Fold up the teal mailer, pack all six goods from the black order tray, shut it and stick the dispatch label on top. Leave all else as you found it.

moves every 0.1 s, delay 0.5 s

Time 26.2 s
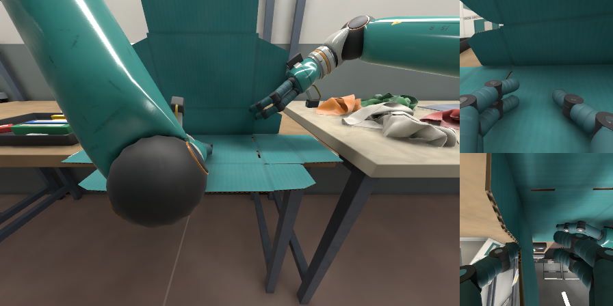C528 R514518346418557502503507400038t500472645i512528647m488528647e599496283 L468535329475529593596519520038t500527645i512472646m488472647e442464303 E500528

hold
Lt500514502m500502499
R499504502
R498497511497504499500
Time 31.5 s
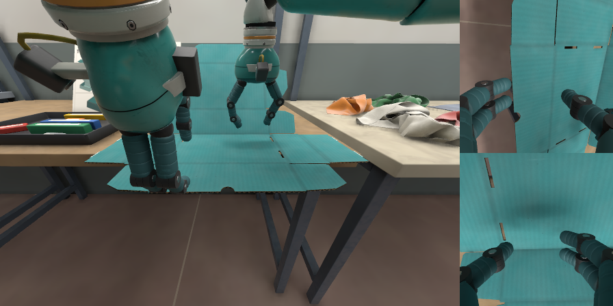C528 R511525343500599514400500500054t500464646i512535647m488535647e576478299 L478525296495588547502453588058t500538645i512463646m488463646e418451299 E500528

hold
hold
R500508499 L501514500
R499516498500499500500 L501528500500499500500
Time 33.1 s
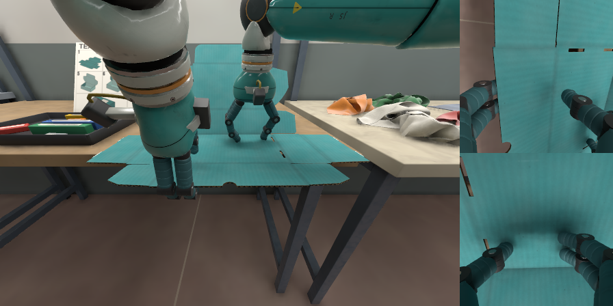C528 R510534342498599515400498498053t500464645i512533645m488535647e576483298 L478532304494588546501454589062t500538645i512459646m488460646e415455299 E500528

L499504540i500509500m500508500
L499510530i500509500m500508500e502505502
Ri500508504 L498507518m500509500
Li500507499
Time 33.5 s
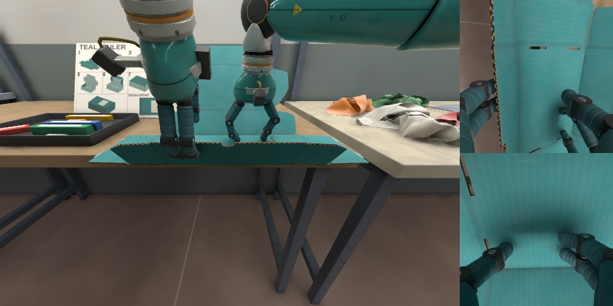C528 R510535342498599515400498499053t500464646i512533645m488535647e576484298 L478521317495589546501454589064t500538645i512457647m488457647e411447296 E500528

Ri500509503 Li500507499m500509499
Ri500510503 Lm500509499
L500501503i500505500m500510499
L500496493i500504500
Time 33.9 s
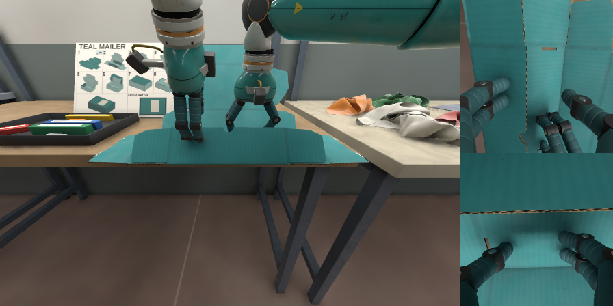C528 R510534342497599515400497499053t500464646i512533646m488535647e576483298 L478523329494589545501455589061t500538645i512462647m488459647e411448297 E500528

Ri500511503 L498491481i500503500
L494494471i500501500
Ri500512502 L488499467500500499500i500498500
L481505473497502494500i500496500m500500501e468499486
Ri500512502 L475508484494503488500i500495500m500498500e451503475
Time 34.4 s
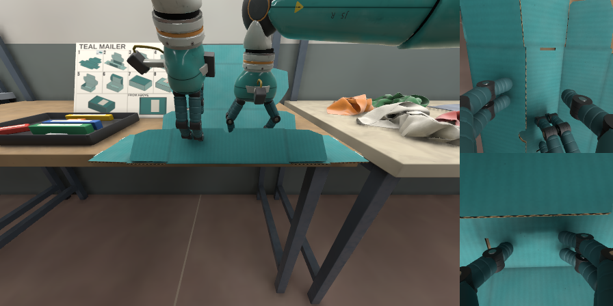C528 R510534342497599515400497499053t500464646i512533646m488535647e577483298 L478522328494589546501454589057t500538645i512465646m488463646e411448296 E500528

Ri500512502 L475510494491505482500m500496500e442506464
L477510499490507479500m500495500
L479507502490508478500m500495500
Ri500513503 L480508502489508478500
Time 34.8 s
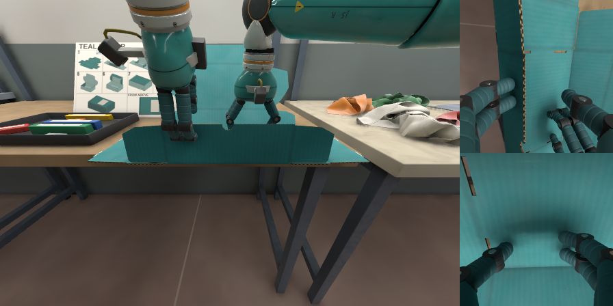C528 R510534342497599514400497499054t500464646i512534646m488535647e576483298 L475520316497589546501454589054t500539645i512467646m488468646e403447293 E500528

L481508503490507478500
L481508503491507479500
Ri500514503 L482509503491507480500e483515477
L484509503491506481500e487524483
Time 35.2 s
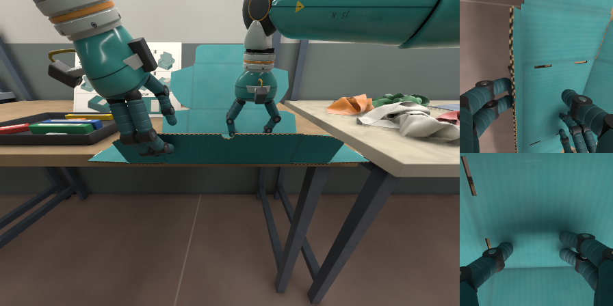C528 R510534342497599514400497498054t500464646i512534646m488535647e577483298 L466524312520591535497464593058t500539645i512463646m488465646e385449280 E500528

L485507506492506482500e491527489
L487502515493505484500
L493500524494504488500
Ri500514503 L505496533497502494500
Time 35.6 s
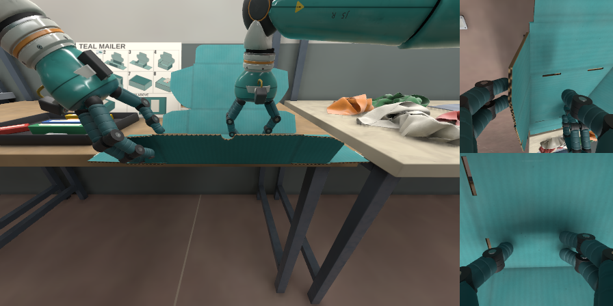C528 R510534342497599514400497498054t500464646i512535646m488535647e577483298 L459527312553583518498480598059t500539645i512462646m488462646e371451264 E500528

L516496534
Ri500515503 L528499529500500499500m500503500
L536503518
L540506505m500504500
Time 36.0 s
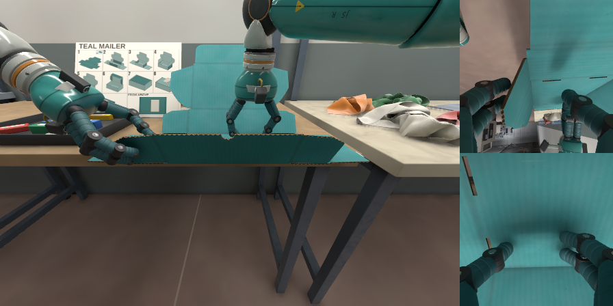C528 R510534342497599515400498498054t500464646i512535646m488535647e577483298 L453528316574567504502492600059t500539645i512462646m488462646e367461260 E500528

Ri500516502 L537507493
L528507487
L513504490
L494499503
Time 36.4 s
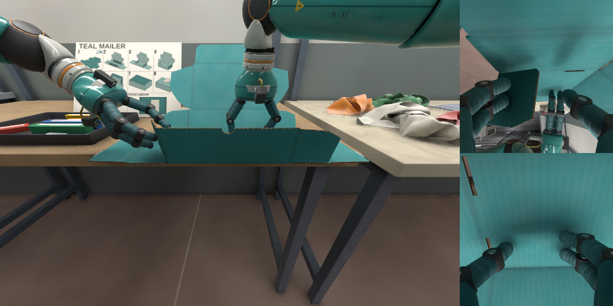C528 R510534342497599514400498498054t500464646i512534647m488535647e577483298 L459527329578563501504494600061t500539645i512462646m488459646e374468270 E500528

Ri500516502 L478495512t500502500i500497500m500497500
L466492512
L459492509498499500500t500506500i500494500m500491500
L454492508494495500500t500507500i500493500m500492500
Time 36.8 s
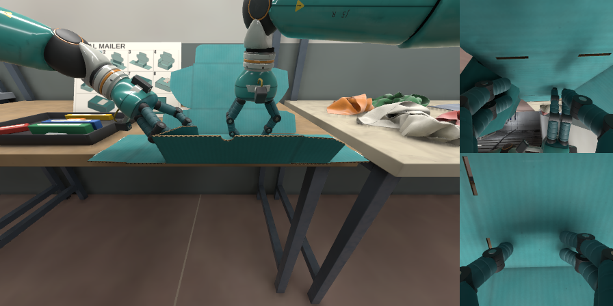C528 R510534342497599514400498498054t500464646i512535647m488535647e577483298 L474530327578563501504494600058t500539645i512462646m488464646e379470276 E500528

L453493511490492500500i500495500e491489489
L455494518488490500500t500512500i500489500m500489500
L464495526489491500500t500505500i500495500m500495500
Ri500516502 L482501535493495500500t500512500i500488500m500488500
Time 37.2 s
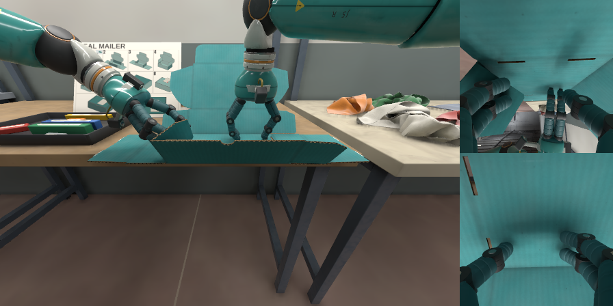C528 R510534342497599514400498498054t500464646i512535647m488535647e577483298 L464527330578563501503494600062t500540645i512460646m488462646e375469272 E500528

L501508534t500503500i500496500m500496500
L516515519t500511500i500489500m500489500
L523516501t500503500i500497500m500497500
Ri500517502 L520509487t500510500i500490500m500490500
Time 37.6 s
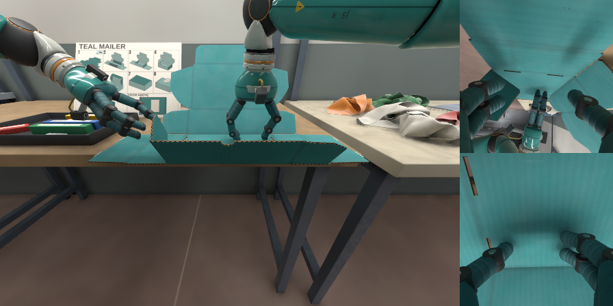C528 R510534342497599514400498498054t500464646i512535647m488535647e577483298 L444523336578563502491509599081t500550645i512452647m488451647e374466270 E500528

L516499478t500502500i500497500m500498500
L513490472t500506500i500494500m500494500
L518488472t500494501i500508500m500508500
L529493482t500495501i500511500m500511500
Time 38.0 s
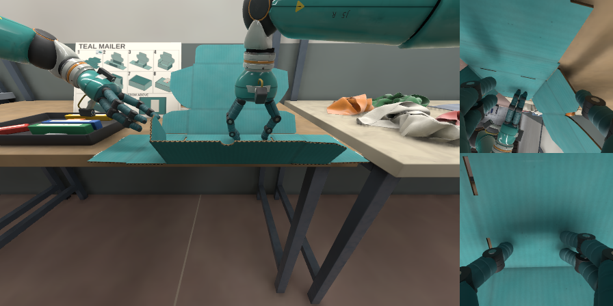C528 R510534342497599514400497498054t500464646i512535647m488535647e577483298 L446527347578563501488513599099t500559645i512443647m488442647e380471277 E500528

L539500493t500489501i500503500m500503500
Ri500517501 L543506499t500480501i500507502m500508502
L540510501t500484501i500504502m500504502e518504519
L532511504t500495501i500501501m500501501
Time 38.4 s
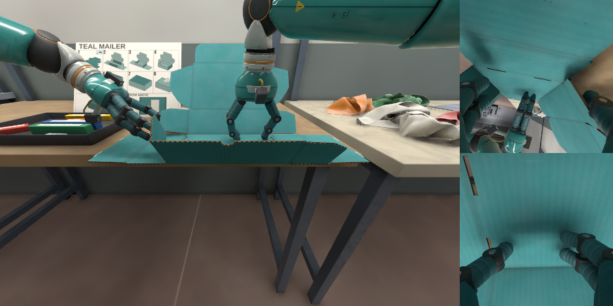C528 R510534342497599514400498498054t500464646i512535647m488535647e577483298 L453526336578563502488512598112t500566645i512437647m488437647e375467272 E500528

L520509505t500512500i500492499m500491499
L509506503t500518499i500488498m500488498
Ri500516502 Lt500517498i500489498
Ri500516503 Lt500513497i500491498
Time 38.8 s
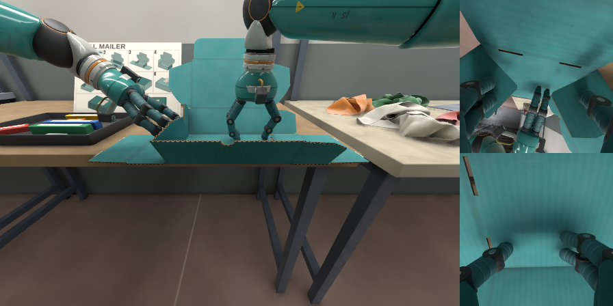C528 R511534342497599514400498498055t500464646i512536646m488535647e577483298 L469526333578563501488513598089t500552647i512445648m488446648e381468278 E500528

Lt500509497i500493498
Lt500507498i500494499
Li500495499
L499502502t500503499i500497499
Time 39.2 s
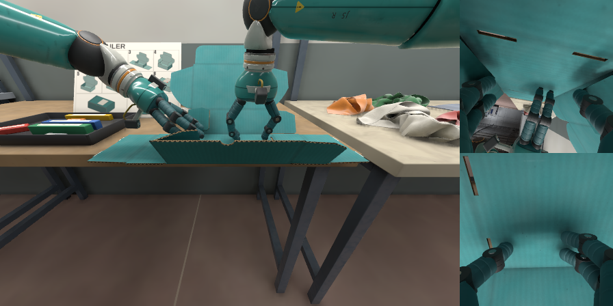C528 R511534342498599514400498498055t500464646i512536646m488535647e577483298 L477529334578563501488513598102t500559647i512441648m488439647e384469281 E500528

Lt500501499
Lt500499500
Lt500498500i500501500
Lt500498501
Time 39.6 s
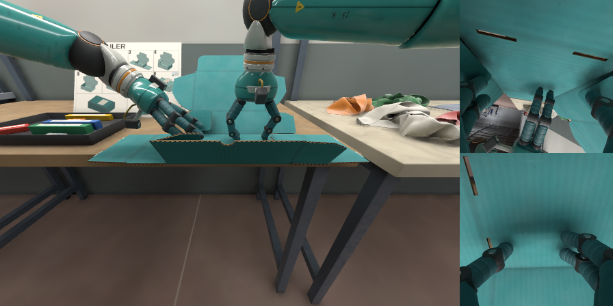C528 R511534342497599514400498498055t500464646i512536646m488535647e577483298 L477529334578563501488513598116t500569644i512434646m488436647e384469281 E500528

Lt500497501i500502500
Li500502501
L496499500t500493501i500508501m500506500
L484493499t500488501i500514501m500512500
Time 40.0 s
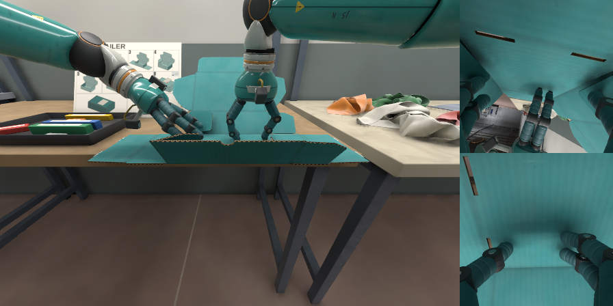C528 R510534342497599514400498498055t500464646i512536646m488535647e577483298 L477529334578563501488513598118t500570644i512433646m488436647e384470281 E500528

L471488498t500489501i500511500
L461487500500500500500t500492500i500505500m500505500
L458485502501504502500t500495500i500505500m500505500
L466479503504512507500t500495500i500505500m500505500
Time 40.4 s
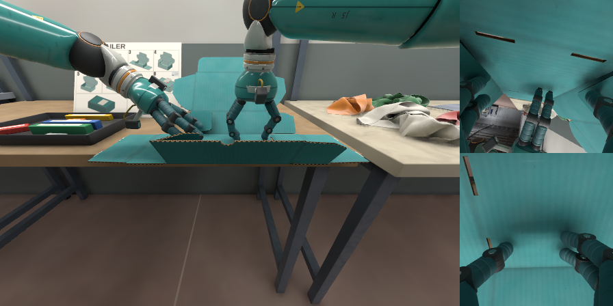C528 R510534342497599514400498498055t500464646i512536646m488535647e577483298 L476529334578563501488513598114t500566645i512435646m488436647e384469281 E500528

R499508497 L478473502507519511500t500494500i500511500m500511500
R500495498i500517503 L488473502509522513500t500492500i500512500m500512500
R501483498501497499500 L494476501510523514500t500492500i500511500m500511500
R507474498504488502500i500501500 L502481500511523514500t500493500i500505500m500505500
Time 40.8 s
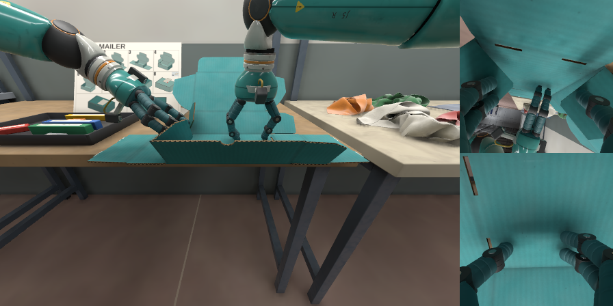C528 R510534342497599514400498498055t500464646i512536646m488535647e577483298 L465525333577563501488512598091t500555646i512447647m488447647e378467276 E500528

R514476497506480505500i500488498 L509486498512522514500t500493500i500505500m500504500
R518486497507476507500i500486498 L515492498513520514500t500493500i500503500
R518493497507475508500i500489498 L517494498514520513500t500498500i500507500m500507500
R517495497506475507500i500494499 L517495498514520513500t500499500i500501500m500501500e518484512
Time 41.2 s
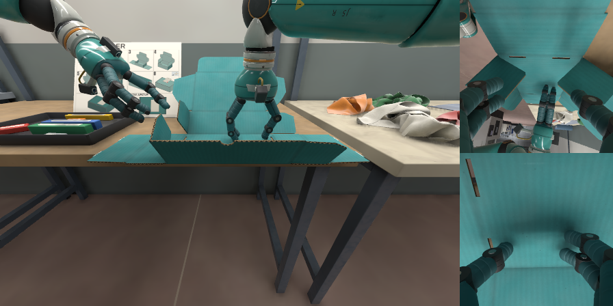C528 R511532341498599514400499498061t500464646i512549649m488535647e577481298 L454513333565576489516501599072t500547646i512458647m488458647e380458277 E500528

R517495497507474507500 L517495497514521513500t500496500i500503500m500503500
R517495497507474508500 L518496497514520513500t500489498i500506499m500506499
R518495497507475508500 L518497497514520513500t500496500i500501500m500502500
R518495498507474508500 L518496497514521513500
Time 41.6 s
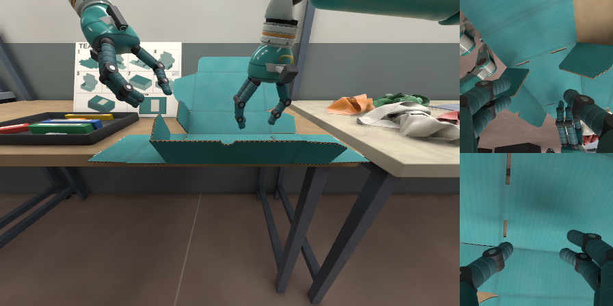C528 R516523340484597521406492467057t500464646i512540648m488535647e592480292 L457508333543589487548490587059t500539646i512463647m488463647e387452283 E500528

R517495498507474508500 L517498498513521513500
R517495498507474508500 L519502500512522511500i500499500
R517496498507474508500 L521507501511523510500t500501500i500499500m500498500
R517496498507474508500 L523512502509524509500t500501500
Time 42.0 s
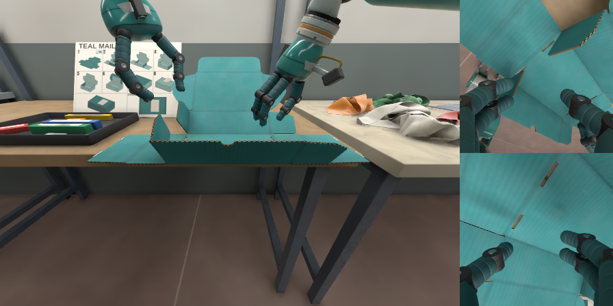C528 R523520339465591522427488433055t500464646i512536647m488535647e606480284 L464506332521598497574485565048t500533645i512468646m488468646e395446288 E500528

R519496495507475508500t500499500m500501500 L524514504508526508500t500502500i500498500m500497500
R526497488507476510500 L523516505508526507500m500498500
R532501479506480511500t500498500i500502500m500502500 L521522504507524507500
R536505470503489510500 L516536502505518505500
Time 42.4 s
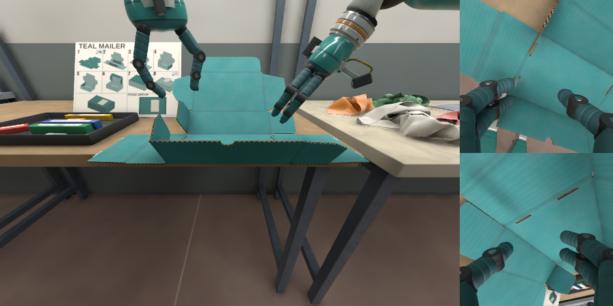C528 R530518338449584516455490411055t500464646i512536647m488535647e612481278 L471506332506599510592490538050t500534646i512467647m488468647e402444291 E500528

R534509464501495508500t500498500m500502500 L510546501503510503500e512520507
R525515461502497507500 L504544501502504501500
R515520463503497507500 L501537500
R502521473503496505500 L500530500
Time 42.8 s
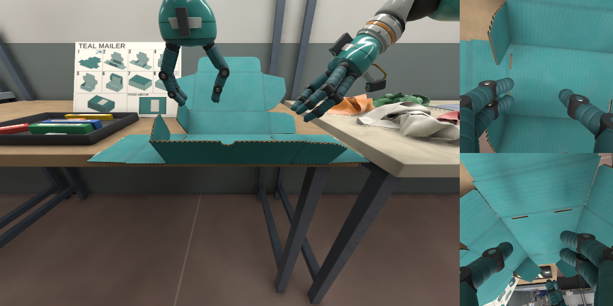C528 R541515334433574502495498400055t500463646i512536647m488536647e620484268 L482513334500597524600501495054t500536646i512465647m488465647e414447297 E500528

R494517483503496502500 L500523500
R494509493 L498515500
L498515500499500501500
R500501502500500500500 Lt500503501
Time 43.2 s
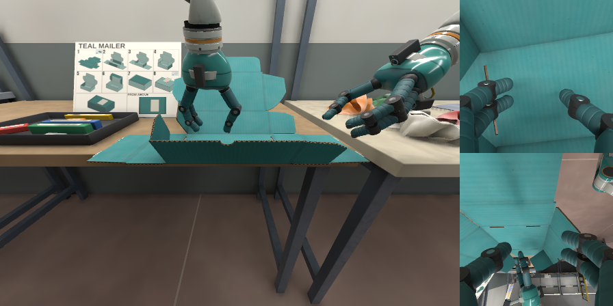C528 R553520318424565499503502400059t500461645i512537647m488537647e631484249 L485530335499596528598506482054t500536646i512465646m488465647e417455299 E500528

Lm500502501
Lt500504502m500503502
Lt500505502
hold
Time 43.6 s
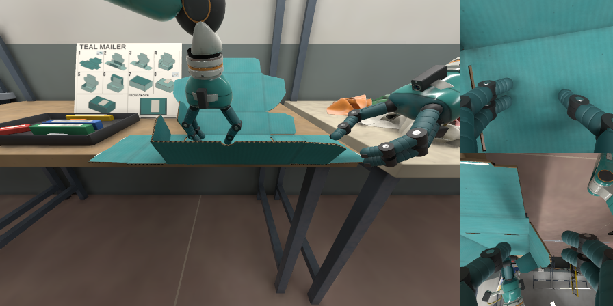C528 R552526312422563499507506400059t500461645i512537647m488538647e631486247 L486535335501596529598505481053t500534645i512465646m488463646e418458300 E500528

R500501503 L497515500t500506502m500503502
R500501504 Lt500506502m500503502
Lt500506502m500503502
Lt500506502
hold
Lt500507501
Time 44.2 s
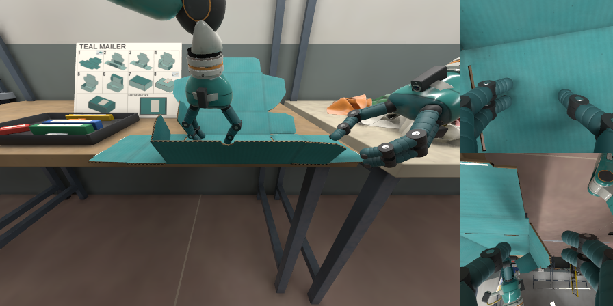C528 R552526312422563499507506400059t500461645i512537647m488538647e631486247 L486535335500596529598505481053t500534645i512465646m488463646e418458300 E500528

R492503503501500500500 Lm500503501
R479507505502499500500
R472506511502499500500
R473502520502500500500 Lt500507501m500502501
R478496529
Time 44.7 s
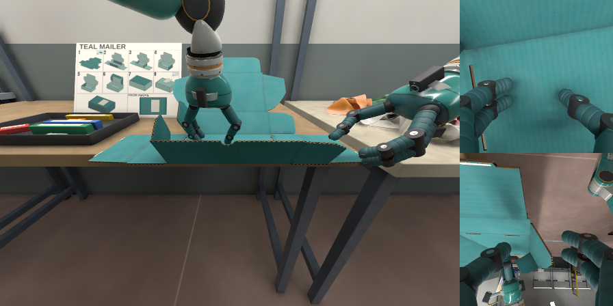C528 R552526312422563499507506400059t500461645i512537647m488538647e631486247 L486534335500596529598505481053t500535646i512465646m488465647e418457300 E500528

R483491535
R479491534 Lt500507502
R470495528
R463501516501500500500m500496500
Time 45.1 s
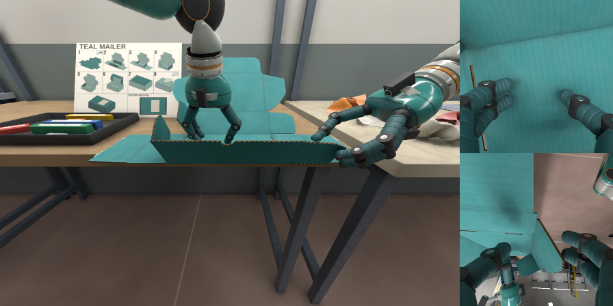C528 R542528317422563500508510401059t500461645i512537647m488538647e627491254 L486535335500596529598505481054t500536645i512465646m488465646e418457300 E500528

R460506503 Lt500508502
R466510492m500497500 Lm500501501
R476510488
R495504496
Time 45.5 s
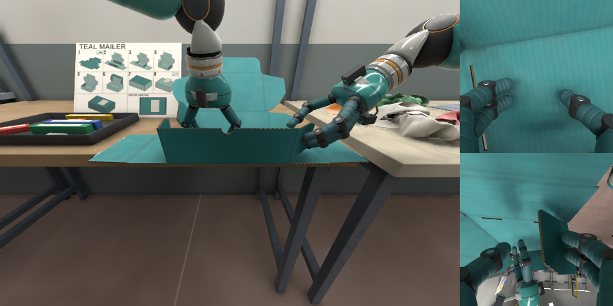C528 R534525328422563500508510401061t500461645i512537647m488541647e620493264 L486535335500596529598505481054t500536645i512465646m488465647e417457300 E500528

R514495510t500499500i500502500m500501500 Lt500508501
R529491513t500498500i500504500m500503500
R539491510499501500500t500499500i500502500
R544493510494504500500t500492500i500508500m500510500 Lt500508501
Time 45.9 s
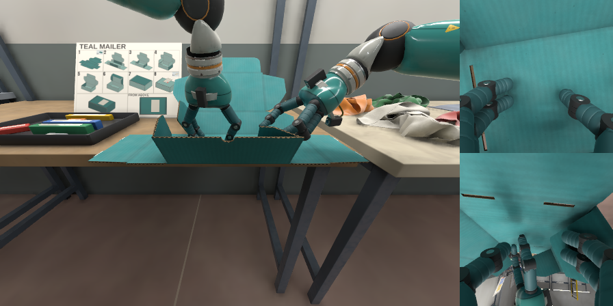C528 R518527328422563500508510401059t500461645i512537647m488536646e612497272 L486534335501596529598505481054t500536646i512465646m488465647e417457300 E500528

R547494515488509500500t500498500i500501500m500503500
R545496523484513500500t500491500i500508500m500509500 Lm500500501
R541497531483514500500t500493500i500502500m500502500 Lt500509501
R526501537488510500500t500490500i500510500m500510500
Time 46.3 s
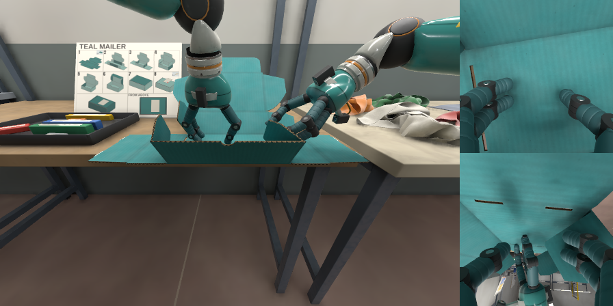C528 R526525330422563500508510401061t500460645i512539647m488537646e614495271 L486535335501596529598505481054t500536645i512465646m488465646e417457300 E500528

R507507540495504499500t500491500i500503500m500503500
R490514528t500493500i500510500m500510500 Lm500499502
R479520510t500493500i500504500m500504500
R478517494t500495500i500509500m500509500
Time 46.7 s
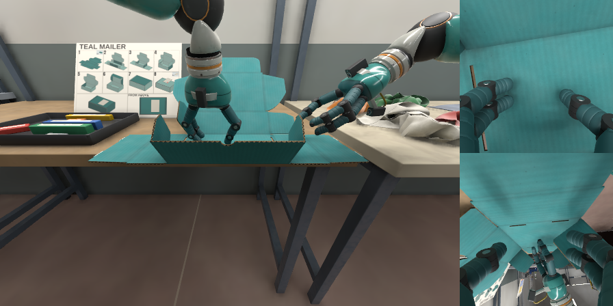C528 R548521340422563500490489401076t500452646i512545647m488545647e617489270 L486535335500596529598505481054t500536645i512465646m488465646e417457300 E500528

R481507483t500489500i500514500m500515500
R480495474t500492501i500516500m500517500 Lt500509502
R478485467t500501503i500506500m500506500
R469485470499496502500t500522506i500493499m500492499
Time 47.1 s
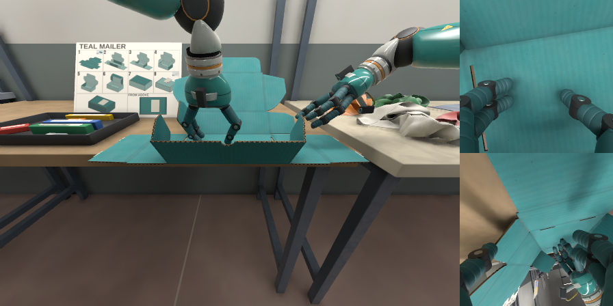C528 R547525351422563500487484402091t500444646i512552647m488552647e610490278 L486535335500596529598505481054t500536645i512465646m488466646e417457300 E500528

R457494480t500527508i500496500m500495500
R448505487t500532510i500500501m500500501
R445513492i500503501m500503501 Lt500514502m500504501
R452520497t500517505i500502501m500502501 Lm500505500
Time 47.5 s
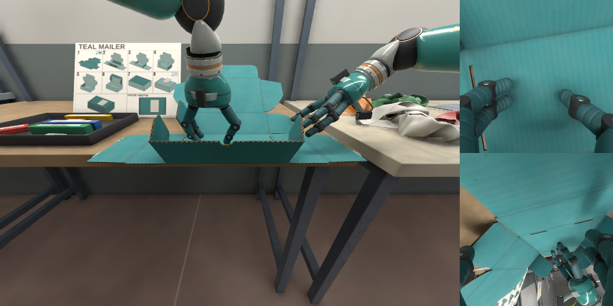C528 R542525344423564504482485403126t500416639i512567647m488568647e613491273 L485535335500596529598506482053t500535645i512465647m488464647e417457300 E500528

R469512504t500498500i500502499m500501499 Lt500514501m500506500
R492505502t500498499i500499499m500498499 Lt500514501
R515493500m500498499 Lm500506500
R533487500i500498499m500497499e516493488 Lt500514502m500506501
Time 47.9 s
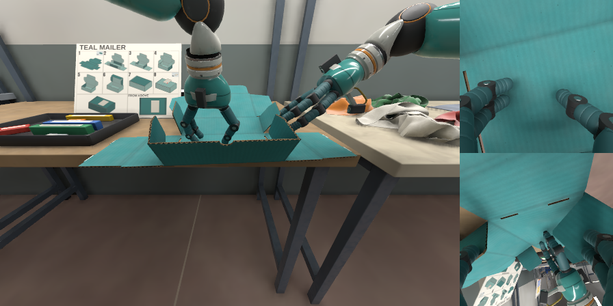C528 R524523336423564504484486402111t500436646i512564648m488564648e612492274 L485534335499596529598506482052t500532645i512465646m488461647e418457300 E500528

R543488502500499500500i500501499m500499500 Lt500514502m500507501
R543492501506494500500t500515502i500490502m500489502
R536496496514488501500t500527501i500481502m500481502
R531499492519484501500t500498499i500501499m500501499 Lt500515502m500508500
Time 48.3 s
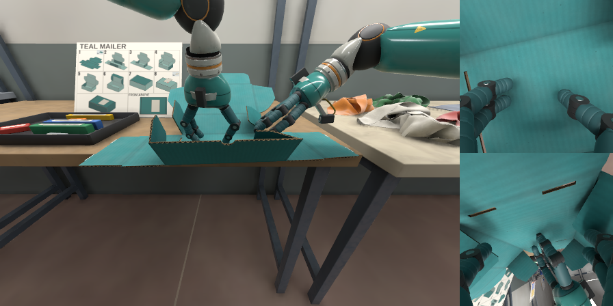C528 R517525336422563501486484402108t500438646i512563648m488563647e607495277 L485535335500596529598506482053t500534645i512465646m488462647e418457300 E500528

R527500490521483501500t500496498i500499498m500499498
R524501490521483502500t500496498i500495498m500495498 Lm500509500
R524501491521482502500t500506499i500491499
R522502489521482501500t500511500i500489500m500488500 Lt500515502m500509500
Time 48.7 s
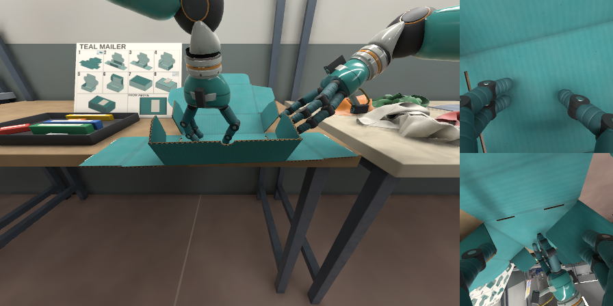C528 R536520335422563501495495400087t500450647i512555648m488554648e617491269 L485535335499596529598506482053t500534645i512465646m488462647e417457300 E500528

R520503488522483500500t500511500i500488500m500488500 Lm500510500
R516504486523484500500t500507500i500488500m500488500
R513504484523484501500t500504500i500488500m500488500
R510505483522485500500t500505500i500488500m500490500 Lt500515502m500510500
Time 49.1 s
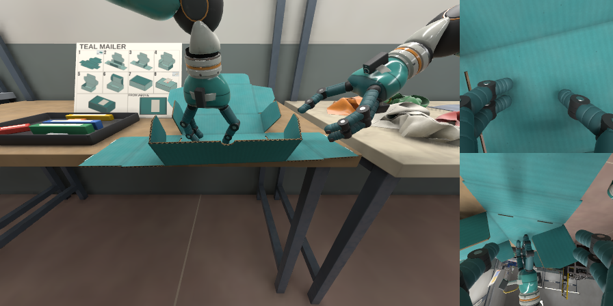C528 R547519330421561501520527406081t500450645i512549647m488547646e622492261 L485535335500596529598506482053t500534645i512465646m488463647e417457300 E500528

R507506482523486500500t500511500i500494500m500494500e507508476
R505506482524486500500t500512500i500495500m500495500 Lm500511500
R506506481523485500500t500512500i500494500m500495500 Lt500515502
R506506482523486500500t500505500m500495500
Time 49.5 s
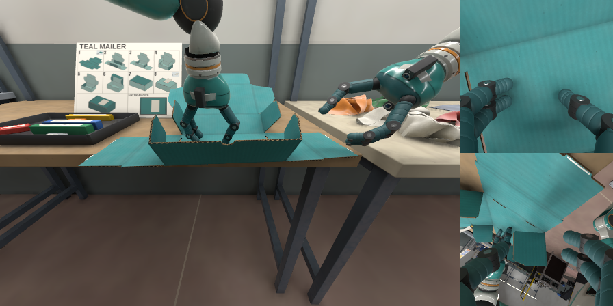C528 R554520323420560503541557429059t500459646i512536647m488534647e627492252 L485535335500596529598506482053t500535645i512465646m488463647e417457300 E500528

R505506483522487500500t500505500i500494500m500495500
R505506485519488500500t500505500i500494500m500495500
R504505489514491500500t500508498i500494499m500495499
R502503494508495500500t500501500i500499500m500499500
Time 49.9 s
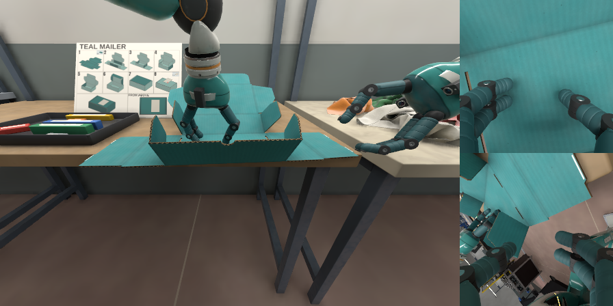C528 R557522314420559507553576464040t500471646i512528647m488527647e630495241 L485535335500596529598506482054t500535645i512465646m488464647e417457300 E500528

R501502499503498500500t500505499i500496499m500496499 Lm500511499
R501501502t500499501i500500501m500500501
Ri500500501
Ri500501500 Lt500513501
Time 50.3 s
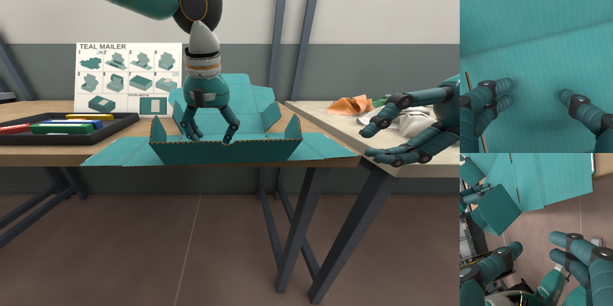C528 R559524307419557511557582496027t500477645i512521647m488521646e631499231 L485535336500596529598506482054t500535645i512465646m488464647e417457300 E500528

Lm500507500
hold
R501502501 Lt500512501m500506500
hold
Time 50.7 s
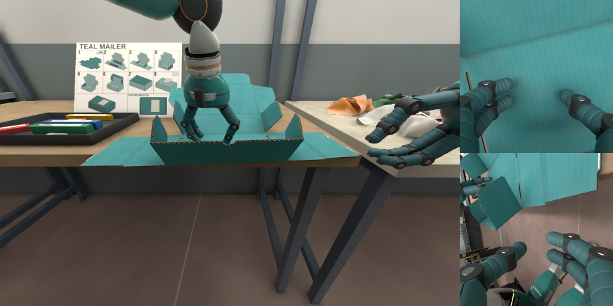C528 R559524307419557511557582500023t500480645i512520647m488520646e631499230 L485535336500596529598505481053t500536645i512465646m488467646e417457300 E500528

Lm500505500
Lt500511502
Lm500504501
R500501503498501500500t500499500i500501500m500501499
R499500506493504500500 Lt500511502m500504501
R497498511487507500500t500497500i500503500m500503500 Lm500503501
